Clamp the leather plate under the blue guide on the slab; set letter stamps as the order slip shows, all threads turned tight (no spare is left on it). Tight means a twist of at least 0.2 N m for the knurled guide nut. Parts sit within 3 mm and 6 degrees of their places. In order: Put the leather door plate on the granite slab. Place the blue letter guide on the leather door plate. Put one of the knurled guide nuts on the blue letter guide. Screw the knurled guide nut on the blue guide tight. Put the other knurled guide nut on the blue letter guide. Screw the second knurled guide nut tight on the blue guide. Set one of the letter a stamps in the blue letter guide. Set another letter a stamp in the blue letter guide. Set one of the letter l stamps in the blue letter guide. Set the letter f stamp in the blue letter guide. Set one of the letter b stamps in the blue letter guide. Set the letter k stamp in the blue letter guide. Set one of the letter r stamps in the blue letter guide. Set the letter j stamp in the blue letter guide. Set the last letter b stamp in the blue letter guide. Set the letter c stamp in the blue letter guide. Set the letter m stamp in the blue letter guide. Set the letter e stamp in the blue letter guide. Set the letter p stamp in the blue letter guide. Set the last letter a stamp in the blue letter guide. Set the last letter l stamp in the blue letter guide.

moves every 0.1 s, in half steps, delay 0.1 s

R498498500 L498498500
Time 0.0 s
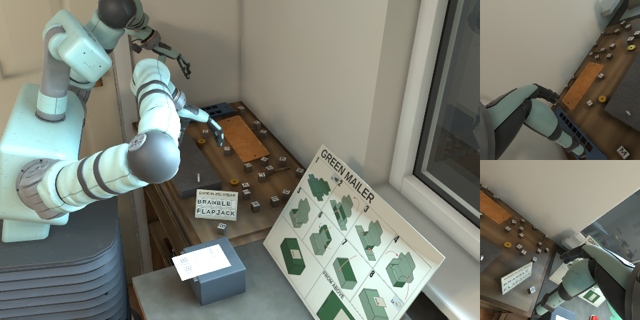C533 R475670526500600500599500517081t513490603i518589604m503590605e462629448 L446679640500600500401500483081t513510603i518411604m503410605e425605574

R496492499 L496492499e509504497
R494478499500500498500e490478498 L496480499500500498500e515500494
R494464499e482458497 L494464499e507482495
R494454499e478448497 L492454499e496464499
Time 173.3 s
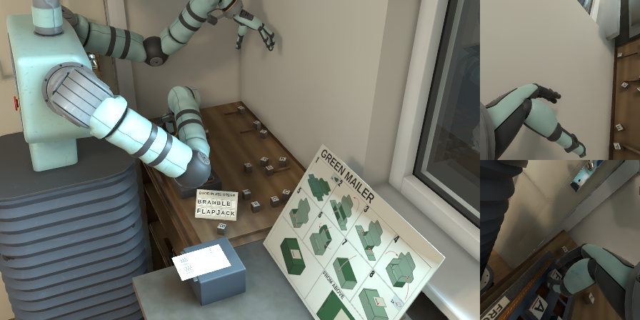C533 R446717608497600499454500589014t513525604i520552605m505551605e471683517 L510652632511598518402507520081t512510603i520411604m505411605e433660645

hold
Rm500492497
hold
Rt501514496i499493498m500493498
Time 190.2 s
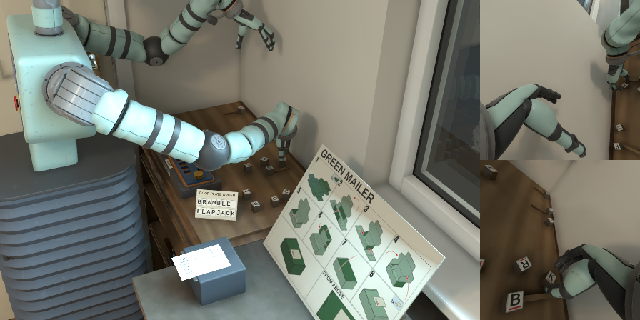C533 R532722594499600500526500597030t513518605i520561605m506560606e482669516 L510651632511598519402507520081t512510603i520411604m505411605e433660645

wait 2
R498494502
hold
R496496499
hold
R498498500t500502500i500499500m499497499
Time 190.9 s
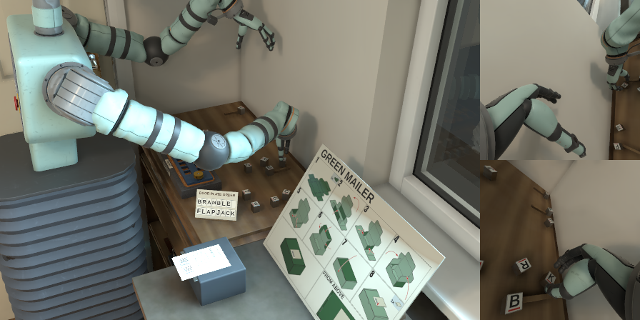C533 R532722595499600500526500597030t513518605i520561605m506560606e482669516 L510651632511598519402507520081t512510603i520411604m505411605e433660645

R498510500500500498500t500505500i500496500m499494499
R496524499t500505500i500496500m500494500
R496520499t500505500i500495500m500495500
R498506500t500505500i500495500m500495500
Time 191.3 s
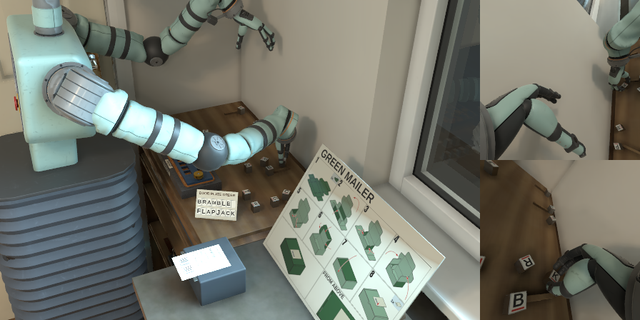C533 R532726595500600500526500597021t513522605i520557605m505555605e481670517 L510651632511598519402507520081t512510603i520411604m505411605e433660645

R498498500i500495500m500495500
Rt499499500i500495500m500499500
Rt500503499i500499500m500499499
Rt500510497i499497499m500496498
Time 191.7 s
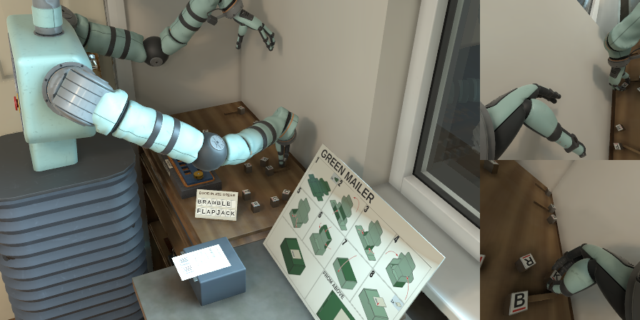C533 R532726595500600500526500597017t513523605i520553606m505552606e481671517 L510651632511598519402507520081t512510603i520411604m505411605e433660645

Rt501517495i499495498m500493497
Rt502518495i499493498m499492497
hold
R494480499
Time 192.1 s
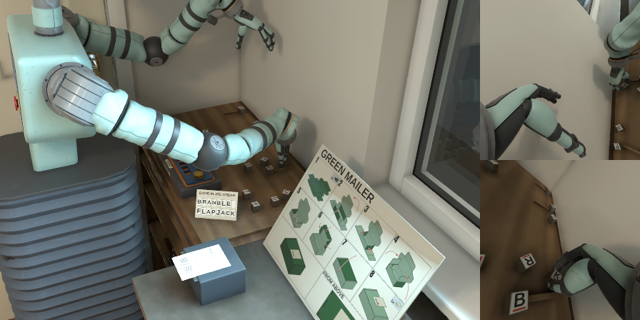C533 R532726595500600500526500597014t513526604i520553605m505552605e481671517 L511651632511598519402507520081t512510603i520411604m505411605e433660645

R492462497500502500500i499492497m500491496
R471454489500510500500t501515495
R440454480500520500500
R412462470500530500500
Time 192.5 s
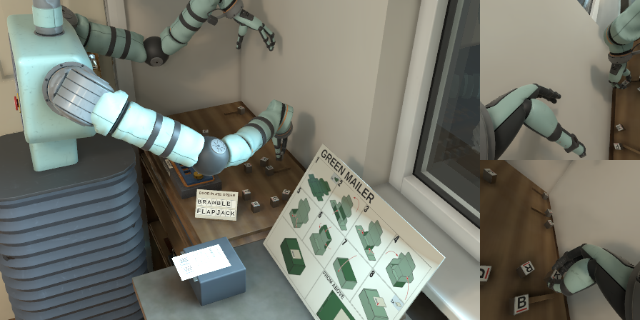C533 R528719593500600500531500595014t513526604i520553605m505552605e482670512 L511652632511598518402507520081t512510603i520411604m505411605e433660645

R392472463500538500500
R385478460500542502500e465538438
R385480460500542502500
R385480462500542500500
